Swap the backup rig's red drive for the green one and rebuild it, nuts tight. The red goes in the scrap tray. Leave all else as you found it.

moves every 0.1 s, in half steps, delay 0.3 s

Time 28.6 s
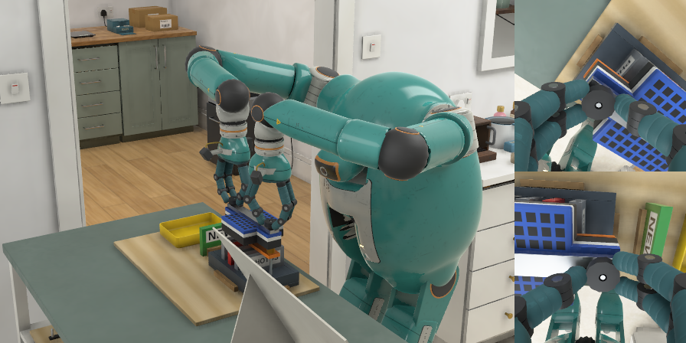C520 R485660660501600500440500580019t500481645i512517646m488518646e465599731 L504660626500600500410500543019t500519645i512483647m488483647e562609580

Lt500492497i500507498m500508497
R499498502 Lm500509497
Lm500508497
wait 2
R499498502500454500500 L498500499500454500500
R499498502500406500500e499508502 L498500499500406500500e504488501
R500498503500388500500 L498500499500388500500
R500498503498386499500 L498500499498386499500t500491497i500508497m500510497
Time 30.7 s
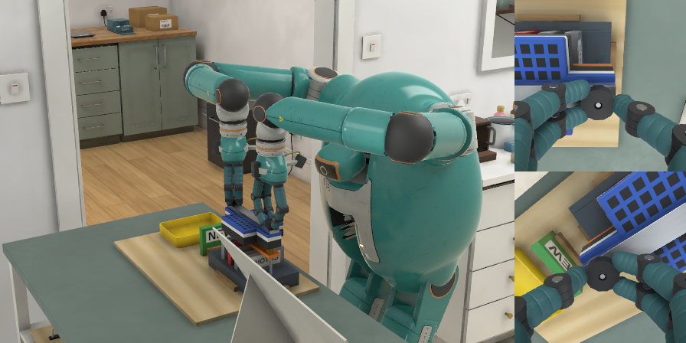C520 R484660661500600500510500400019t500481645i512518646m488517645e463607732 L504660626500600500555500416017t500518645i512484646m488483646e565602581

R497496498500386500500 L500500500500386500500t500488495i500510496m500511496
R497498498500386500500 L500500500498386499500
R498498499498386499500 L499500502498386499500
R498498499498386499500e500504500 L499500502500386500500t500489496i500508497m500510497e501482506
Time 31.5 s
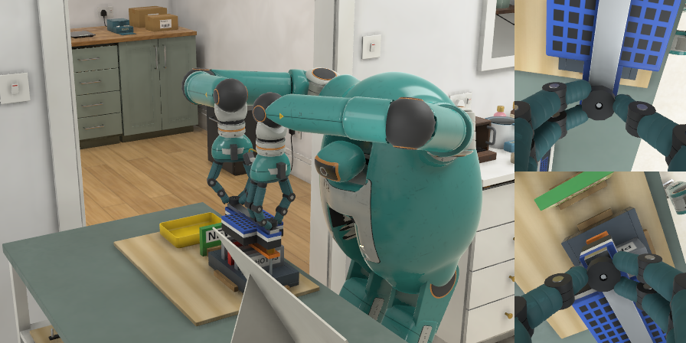C520 R484660661501600500597499525019t500482644i512518646m488518646e462612731 L504660626499600500575500567017t500518645i512485646m488484646e565596582

R500498500500386500500 L499500502498386499500
R500498500500392500500t500509497i500492497m500493498 L499500502500390500500t500494497i500505498m500506498
R500498500500420500500t500503499i500497499m500498499 L499500502500420500500t500498499i500502499m500502499
R500498500500452500500t500499500i500501500m500501500 L499500502500454500500t500501500i500499500m500499500
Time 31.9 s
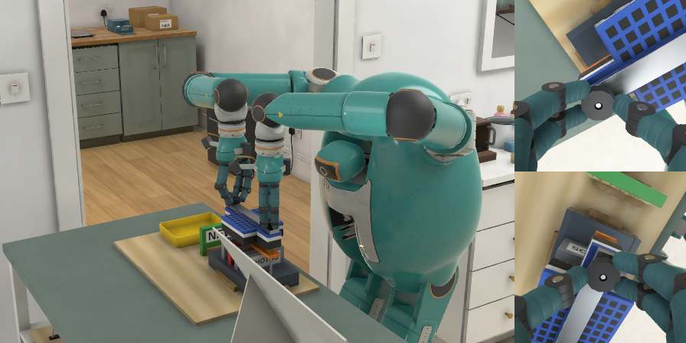C520 R484660660501600500554500584019t500482644i512518646m488518646e462614730 L504660627500600500509500600017t500518645i512484646m488483647e565593584

R499498502500478500500t500498500i500502500m500502500 L499500502500478500500t500502500i500498500m500498500
Rt500498500i500503500m500502500 Lt500504500i500497500m500497500
Ri500502500 Lt500505500i500496500m500497500
Lt500503500m500497500
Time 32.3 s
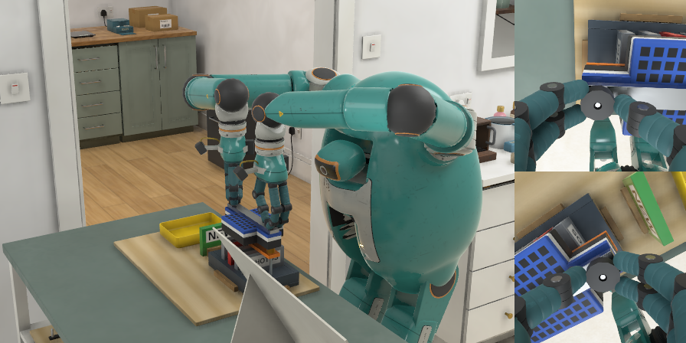C520 R484660660500600500495500600022t500480645i512519646m488519646e463616729 L504660627500600500449499586020t500519645i512482647m488481647e565591584

hold
hold
R503500500 Li500499500
hold
hold
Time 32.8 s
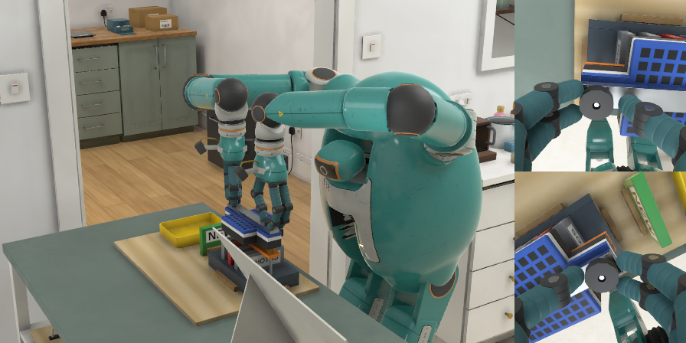C520 R484659660500600500494500600025t500478645i512521646m488521646e463616729 L504660627500600501448499586028t500523645i512478647m488477647e565591585

hold
R500500500500548500500t500493500i500507500m500507500e498490503 L500500500500548500500t500507501i500493500m500494500
R498500499500596500500i500508500 L503500500500596500500e501508496
R497500500500612500500t500493500m500507500 L503500500500612500500t500505500i500495500
R497498500500614503500 L500498500502614501500
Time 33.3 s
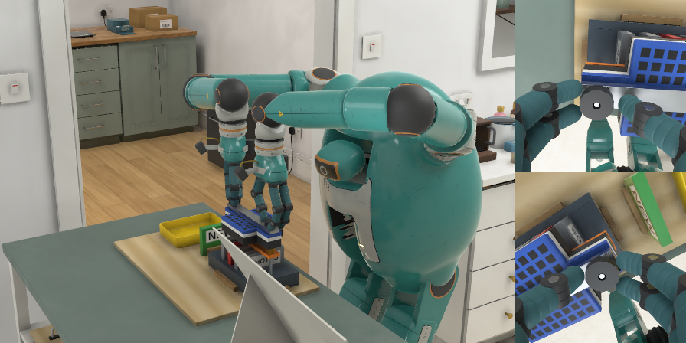C520 R484659660500600500494500600025t500478645i512521646m488521646e463616729 L504660627500600501448499586029t500523645i512478647m488477647e565591584

R499502502502614501500 L503502500502614501500
R499500502500614500500 L501500498502614501500e502512494
R499500502500614500500 L501500498502614501500
R500500503500614500500e500486503 L501500498500614500500
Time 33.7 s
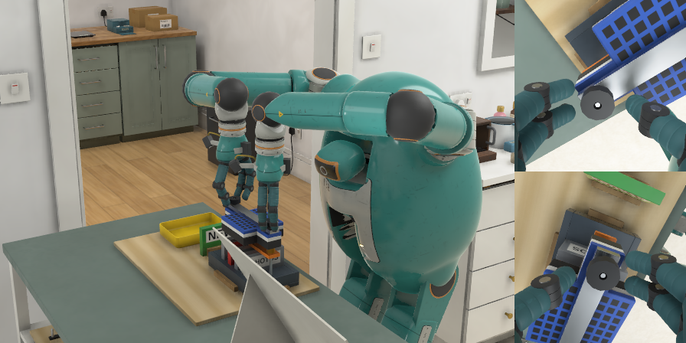C520 R484660660500600500566500575040t500471645i512528646m488528646e463613730 L504660627500600500523500597041t500530645i512471647m488472647e565594583

R500500503502614501500 L501500498500614500500
R502500501500614500500 L501500498502614501500e500510497
R500500500500614500500 L501500498502614501500
R499500502500614500500 L498500499502612501500
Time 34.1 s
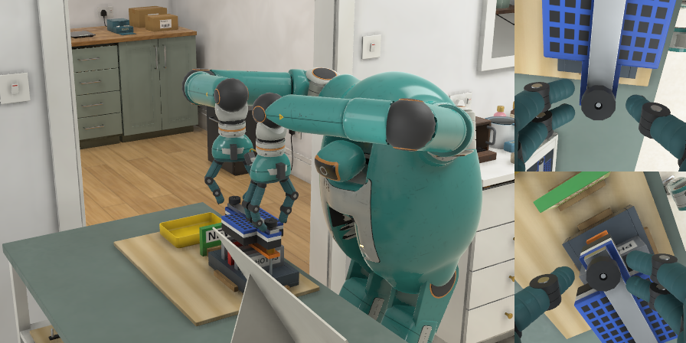C520 R484660661500600500600500499042t500470645i512529646m488529646e463612731 L504660626500600500589500546041t500530645i512471647m488471647e565597582

R502500501501614498500e502486504 L498500499502614501500e498512499
R502500501501614498500 L498500499502614501500
R502498501502612501500 L498498499500614503500
R502502501502612501500 L498504499500614500500
